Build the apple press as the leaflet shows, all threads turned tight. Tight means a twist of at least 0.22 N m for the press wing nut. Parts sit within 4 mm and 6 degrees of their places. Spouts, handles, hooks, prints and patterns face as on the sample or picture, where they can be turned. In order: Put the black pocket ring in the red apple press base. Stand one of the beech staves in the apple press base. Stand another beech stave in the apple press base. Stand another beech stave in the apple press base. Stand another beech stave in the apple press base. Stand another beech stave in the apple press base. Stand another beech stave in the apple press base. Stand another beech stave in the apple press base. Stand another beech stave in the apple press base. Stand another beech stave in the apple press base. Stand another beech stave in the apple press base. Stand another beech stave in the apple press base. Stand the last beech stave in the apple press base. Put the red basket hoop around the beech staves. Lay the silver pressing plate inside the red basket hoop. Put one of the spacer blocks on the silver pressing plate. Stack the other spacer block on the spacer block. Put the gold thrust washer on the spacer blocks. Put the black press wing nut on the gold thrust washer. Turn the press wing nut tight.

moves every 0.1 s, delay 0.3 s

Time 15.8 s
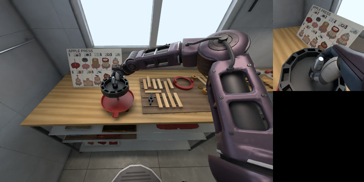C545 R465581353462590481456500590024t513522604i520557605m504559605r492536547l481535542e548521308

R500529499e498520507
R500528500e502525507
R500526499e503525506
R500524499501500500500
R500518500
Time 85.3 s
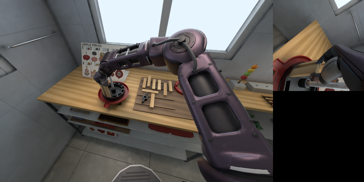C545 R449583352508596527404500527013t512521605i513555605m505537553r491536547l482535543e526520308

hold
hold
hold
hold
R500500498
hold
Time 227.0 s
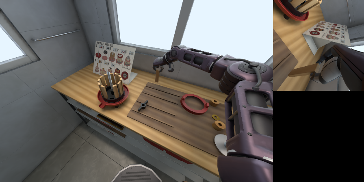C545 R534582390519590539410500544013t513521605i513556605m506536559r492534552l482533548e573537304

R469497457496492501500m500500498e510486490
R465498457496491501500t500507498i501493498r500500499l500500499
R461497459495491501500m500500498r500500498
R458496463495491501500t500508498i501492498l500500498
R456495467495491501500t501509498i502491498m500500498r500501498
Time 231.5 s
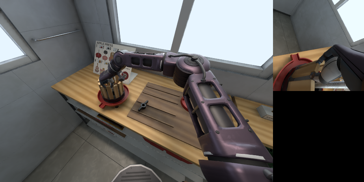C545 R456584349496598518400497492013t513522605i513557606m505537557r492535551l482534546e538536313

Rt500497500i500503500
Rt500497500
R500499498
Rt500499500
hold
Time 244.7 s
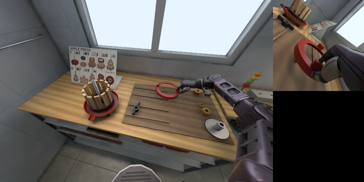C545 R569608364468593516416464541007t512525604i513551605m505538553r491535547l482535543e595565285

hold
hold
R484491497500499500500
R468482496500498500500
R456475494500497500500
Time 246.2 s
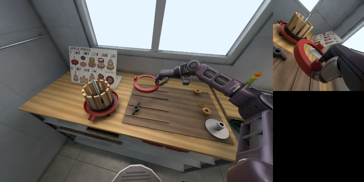C545 R527585359468594512412466534007t512525604i513551605m505538553r491535547l482535543e594556289

R451474493500497500500t503519493r500501499e477484519
R451473493501497500500e475485519
R451474493501497499500e473485518
R450474493500497500500e469482518
R450476492500497500500
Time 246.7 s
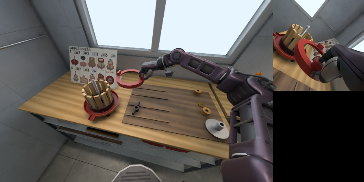C545 R503572356469594510410467529007t512525604i513551605m505538553r491536547l482535543e584547298

R450476490500497500500
R450478488500497500500
R450482485500497500500e466483510
R452487482501497500500e467483508
R456494479501497500500e471488506
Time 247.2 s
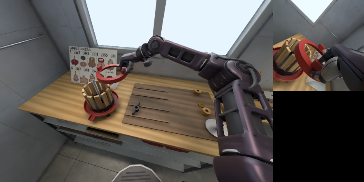C545 R478560352470595508408469524007t513525604i513551605m505538553r491536547l482535543e568538307

R464500479500497500500e477492504
R478501485e486495502
Re496497500
hold
hold
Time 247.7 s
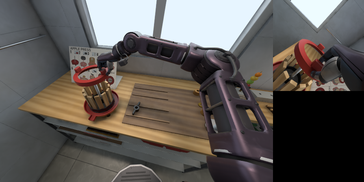C545 R457557343471595506407470519007t513525604i513551605m505538553r491536547l482535543e553532311

hold
R499511500501499500500
R499522502501498499500
R499529502500498498500
R497527501500499497500
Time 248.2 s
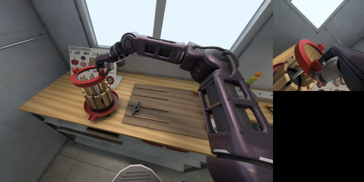C545 R456557343470595506407470519007t513525604i513551605m505538553r491536547l482535543e551531311

R497525499
R497520499500500498500
R499514499
R500511499500500500500
R503506498500500501500
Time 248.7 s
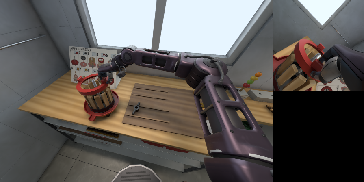C545 R456571344474596506405473517007t513525604i513551605m505538553r491536547l482535543e550537312

R505504498500500502500
R504505498501500504500
R503508498501500506500
R502510498501500506500
R501510498501500506500t501518494
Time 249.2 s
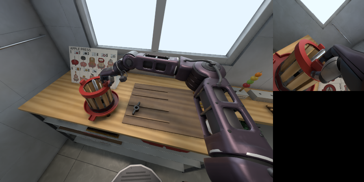C545 R457576344473596506405473517007t513525604i513551605m505538553r491536547l482535543e551541313

R500509499
R499507499e501504500
R498504499e499498500
Re500500500
hold
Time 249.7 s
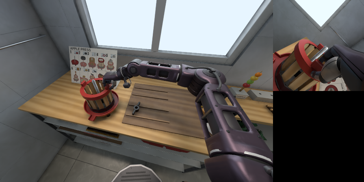C545 R458581344465594507408465517007t513525604i513551605m505538553r491536547l482535543e555547312

hold
hold
hold
Rt498490500i500503500
Ri499503500
Rt498489500
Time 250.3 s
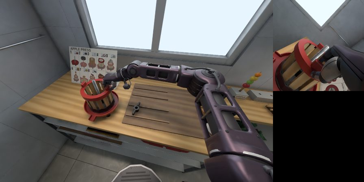C545 R457582344465594507408465517007t513525604i513551605m505538553r491536547l482535543e555547312

Rt498491500i499503500
Rt499498500i501504500
Rt500502500i502504500
Rt500504500i502504500
Ri502504500
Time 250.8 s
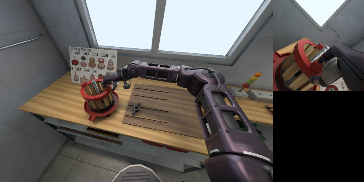C545 R457582344465593507408464517020t510513604i513554605m505538553r491536547l482535543e555547312

Ri502504500
Ri502503500
Ri502502500
hold
hold
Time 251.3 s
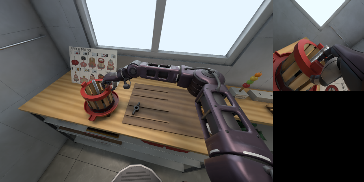C545 R457582344465593507408464517020t510517604i516561605m505538553r491536547l482535543e555547312

R499492499
R499484499
R499479499
R499479499
R499478499
R499480499e498486499
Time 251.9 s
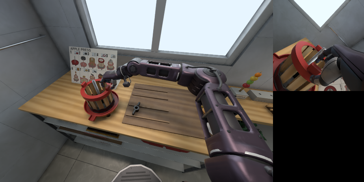C545 R457578344465593507408464517021t510517604i517562605m505538553r491536547l482535543e555546312

R499487498e499490499
hold
hold
hold
hold
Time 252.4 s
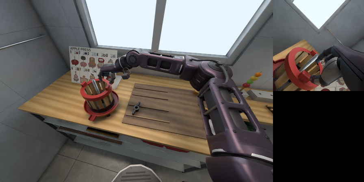C545 R457569344465593507408464517021t510517604i517562605m505538553r491536547l482535543e555540312

hold
hold
R499501499
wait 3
Rt500499500i500502500
Rt500494501i501508501m500497509r500500501
Rt501484501i502516501m499505533r500499502l500500501
Rt502480500i502523499m499533549r500498505l501498502
Rt502480499m500548543r500499505l500499504
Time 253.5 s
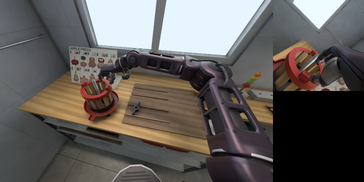C545 R457569344465593507408464517021t510517604i517562605m505538553r491536547l482535543e555540312

Rt502486498m501545522l501498505
Rt501492498i501504499m501523504r500500502l500499504
Ri501503499m500513499r500500502l500499503
hold
Ri500501500r500500502
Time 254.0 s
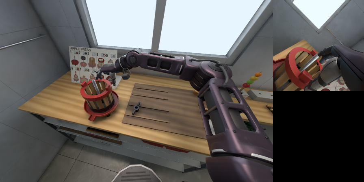C545 R457569344465593507408464517076t512493604i519587605m505576606r491535552l482533547e555540312

Rm500502500
hold
Rr500499501
R508501496500501500500t500517501i500488501m500488500
R525505492498503500500
R541508489496506500500t500515501i500488500m500489500
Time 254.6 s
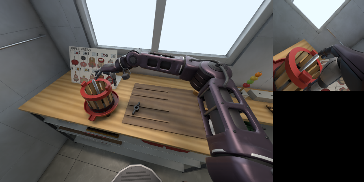C545 R457569344465593507408464517081t513490603i520589604m505589605r491534555l482532550e555540312

R550510487495508500500i500490500m500488500e547500481
R552510486495508500500t500505500i500499500m500498500e549500476
R553511485495507500500t500512499i500496500m500496499r500500499l501501499e547503473
R553511485495507499500t500502500i500499500r500501500l501500500
R553511486495508499500t500507500i500495500m500494500r500500499
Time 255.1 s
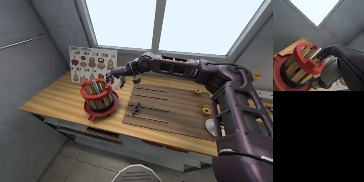C545 R472572340465594506410465525056t513507605i520575605m505576606r492533556l482532550e569541307

R553512486494508500500t500496500i500497500m500497500r500500501l500500501
R553512486494508500500
R553511486494507500500
R553511486495507499500e531507456
R553512486495508499500e528506454
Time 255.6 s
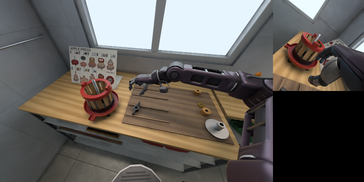C545 R499578333466594503414468540043t513514604i520570605m505569605r492534555l482533550e592544291

R552511486495508499500e524507454
R552511486495507500500e519507455
R553511487495507500500
R553512487494508500500
R552512487494508499500
